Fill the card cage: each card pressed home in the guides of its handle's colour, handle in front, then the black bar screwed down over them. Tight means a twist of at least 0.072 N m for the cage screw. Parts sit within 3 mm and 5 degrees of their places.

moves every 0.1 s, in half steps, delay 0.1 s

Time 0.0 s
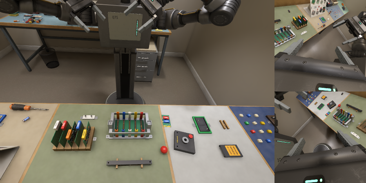C545 R457556414572566477454519413110e350538427 L498548408424558470444467576110e606533424

hold
B505500506
B518500520
B534501538
R507504487 L507504487 B546502552
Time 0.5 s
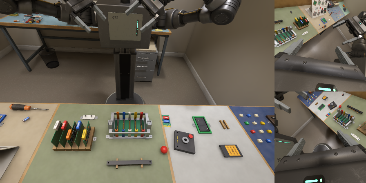C545 R459556410573565479458519411110e352538421 L501547406426558466441467574110e608533424

B553503559
B552503557
B543502547
B529501531
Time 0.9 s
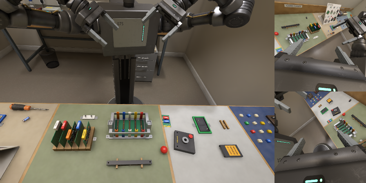C545 R481557383575566492473520406110e371538381 L522549385432558455430466563110e623533425

hold
R489496511 L489496511
hold
hold
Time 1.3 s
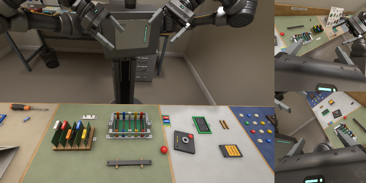C545 R485556380575566495476519405110e379538367 L526548383434558453428466560110e628533425

hold
hold
hold
hold
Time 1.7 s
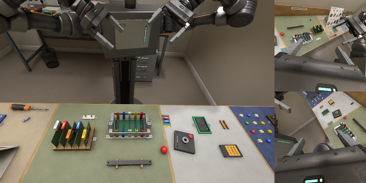C545 R485557379575566495476519405110e378538368 L526549383434558453428466560110e627533425

hold
hold
hold
R502502498
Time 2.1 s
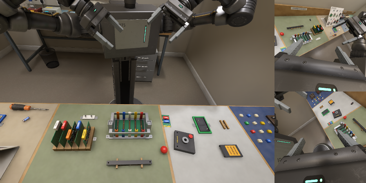C545 R484556380575566494476519405110e378538368 L526548383434558453428467560110e627533425

R503504494502504500500
R503510486506508503500e504496498
R506520474510512505500e506492499
R509530461513518507500e506490499
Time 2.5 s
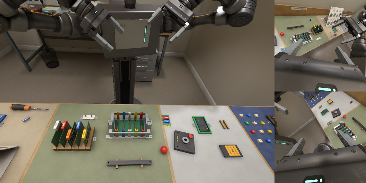C545 R485558378574567494473521406110e379538368 L526548384434558453428467560110e627533425

R508542451517524510500e512490497
R505552440517532512500e515490493
R498562432517536514500e517488493
R489572423519540516500e514488495
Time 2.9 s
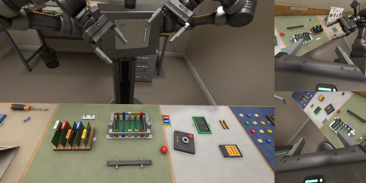C545 R487567367568573489454529416110e381536367 L526548383434558453428467560110e627533425

R477582418516544519500e514484497
R465588415514548521500e516482497
R453590414510550521500e516482497
R437592412508550523500e514484497
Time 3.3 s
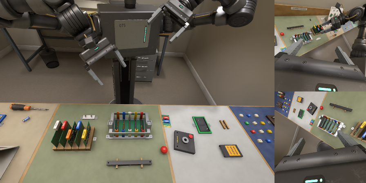C545 R482584350552583479427530438110e384534366 L526548383434558453428467560110e627533425

R423590417506550525500e514484499
R412584424502548524500e512484501
R408574432500544524500e510486501
R407562442498540524500e510486501
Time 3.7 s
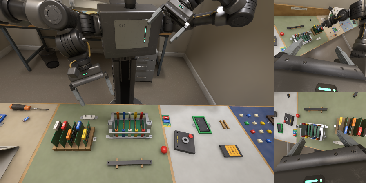C545 R466602334529590469407518467110e386531366 L526548383434558453428467560110e627533425

R410552452496536522500e510488501
R419538463494528520500e508488501
R432528470495522516500e506490501
R452518480497516512500e506492501
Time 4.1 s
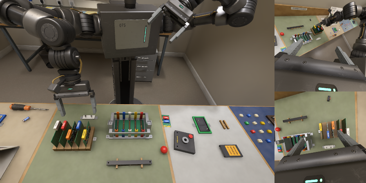C545 R449612324508592462401504490110e388529366 L526548383434558453428467560110e627533425

R473510490497510506500e504496500
R488504497
hold
hold
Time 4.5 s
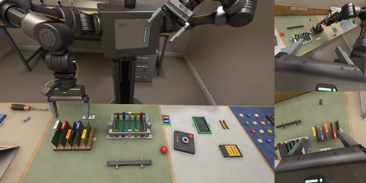C545 R443614322502592461400500496110e388528366 L526548383434558453428467560110e627533425

hold
R500504500500500502492 L512498497
R500510500500500502476 L529498494
R502518500500500500500 L551496492
R502524500500500500460 L569494492
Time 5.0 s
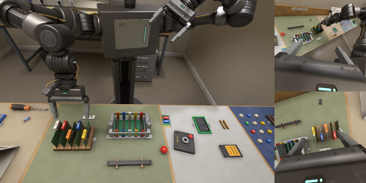C545 R443615322501592461400500496104e389528365 L528548383434558452427467560110e629534426

R500530500500500500472e497528488 L587490490
R500534500500500500464e495540486 L599490491
R500536500 L605490493
R500536500500500500477 L603492497
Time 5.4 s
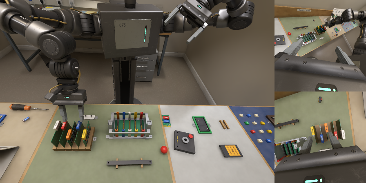C545 R443621322502592461400500496048e388533363 L545546381434558453428466560110e638540437

R500530500 L590492502
R500526502500500500493 L576494505
R500518502 L554494503
R500512500 L534496501
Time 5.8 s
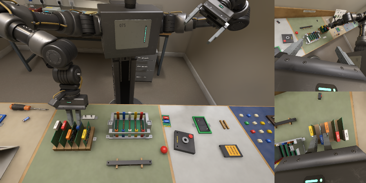C545 R443627322501592461400500496019e389538361 L564545381434558453428466560110e644544448

L514498499
hold
L500500500
hold
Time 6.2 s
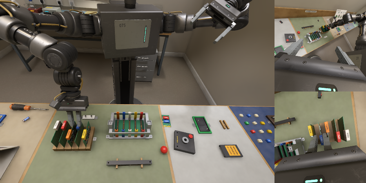C545 R443629322501592461400500496019e389539361 L569544381434558453428467560110e645545451

hold
R500510502
R498520502
R498532502
R498538500e493538491
R500534502e493540491
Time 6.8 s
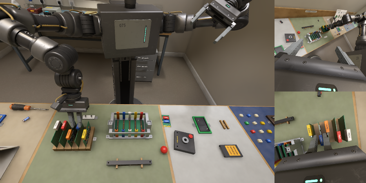C545 R443632322501592461400500496019e389541360 L569544381434558452428467560110e645545451

R500524502e492528495
R500512500e498510498
R500504500e498502500
Re500498500
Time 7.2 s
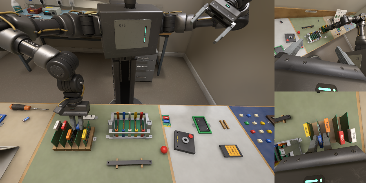C545 R443638323502592461400500496019e388547359 L569544381434558453427467560110e645545451

R500500500500500500481
R500500500
hold
hold
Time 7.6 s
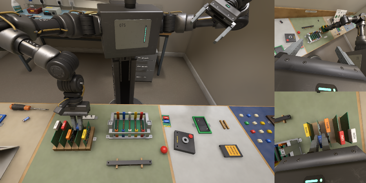C545 R443638323502592461400500496011e388547359 L569544381434558452428467560110e645545451

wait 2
R498486500
R500470500
R500446500
R500428502
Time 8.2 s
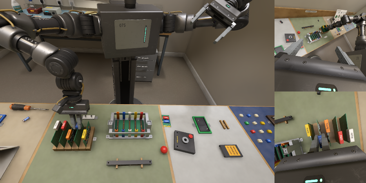C545 R443634322502592461400500496011e388546359 L569544381434558453428467560110e645545451

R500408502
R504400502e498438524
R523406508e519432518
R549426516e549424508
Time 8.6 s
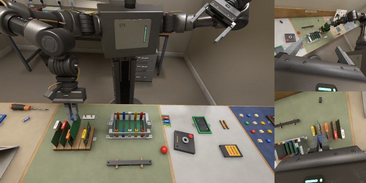C545 R444615323502592461400500496011e386536363 L568544381434558453428467560110e645545451

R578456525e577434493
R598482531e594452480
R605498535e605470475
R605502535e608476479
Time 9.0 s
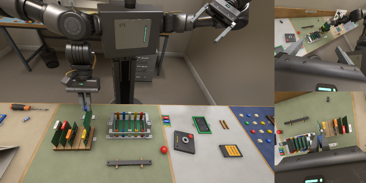C545 R460608328501592461400500496011e400523362 L569544381434558452427467560110e645545451

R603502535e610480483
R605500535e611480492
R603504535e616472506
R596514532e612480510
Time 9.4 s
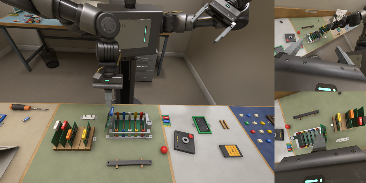C545 R481608336501592461400500496000e423518359 L568544381434558453427467560110e645545451

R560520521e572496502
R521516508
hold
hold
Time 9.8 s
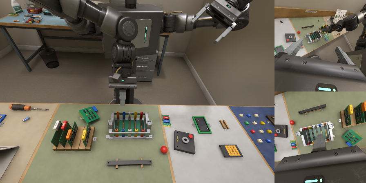C545 R492611339501592461400499496000e439516360 L569544381434558452428466560110e645545451

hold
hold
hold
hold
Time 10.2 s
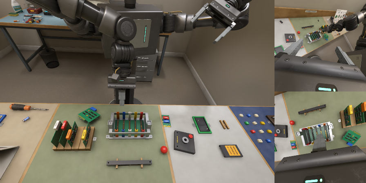C545 R492611339502592461400500496000e439517360 L569544381434558452428467560110e645545451

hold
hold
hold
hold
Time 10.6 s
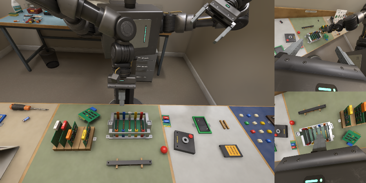C545 R492611339502592461400500496000e439517360 L569544381434558453427467560110e645545451

B499500499
B494500491
B485500475
L494498503 B475501458
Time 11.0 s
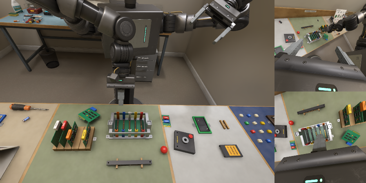C545 R489611340500592461400500498000e437517361 L567545381433558454429466562110e644545450

R492498505 L490496505 B466502446
B461502440
R495496506 B460502438
R502498502 B461502438
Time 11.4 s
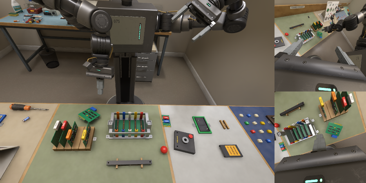C545 R462611357494592461401500515000e417517384 L545544384426558466440467573110e636545439

B466501444
B473501456
B484500472
R502502496
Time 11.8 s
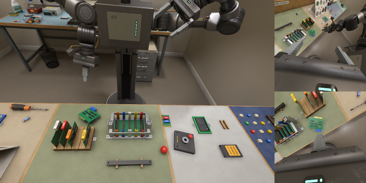C545 R441611376489592462404500529000e400517411 L528544390422558477452467581110e624545430

R507502493 L506502495
hold
hold
hold
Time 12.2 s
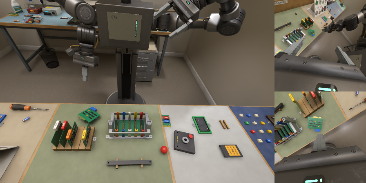C545 R442611375488592463405500530000e399517414 L529545389422558478452466581110e624545429

hold
hold
hold
hold
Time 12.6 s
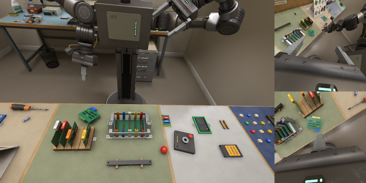C545 R441611376488592462405500530000e398517414 L527544390422558478453467581110e623545429

hold
R502510500496504500510
R506524497492510501519
R513546493484516503500
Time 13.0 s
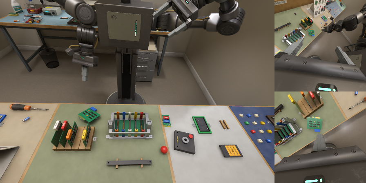C545 R441612376487591461405500532003e399517414 L527544390422558478453467581110e623545429

R519560488478522502527
R523578486472526502500
R525588484468530499518e620566460
R522594482468528499500e623576467
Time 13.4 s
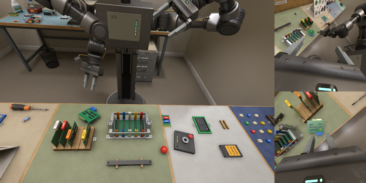C545 R445626373479584450412506546044e412525406 L528544389422558478453467581110e623545429

R516590479472522500503e605586475
R506582480480516500500
R498568480488508499500
R493548483494504499500
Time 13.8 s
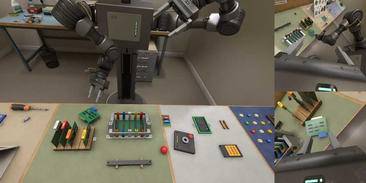C545 R448643369471574440419515557054e433542401 L528544389421558478453467581110e623545429

R493532489
R497514494
hold
hold
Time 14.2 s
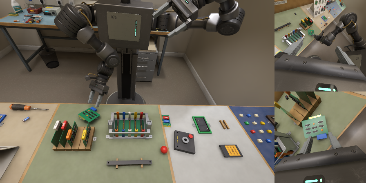C545 R447649367471573439420516558054e434549399 L528544389422558478453467581110e623545429

hold
hold
hold
hold
R498510498498500500496
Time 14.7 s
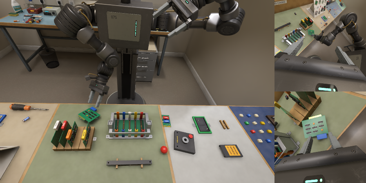C545 R447649367471573439420516558054e434549399 L528544389422558478453467581110e623545429

R494520495498500502500
R495526494498500502500
R495524492
R496516496
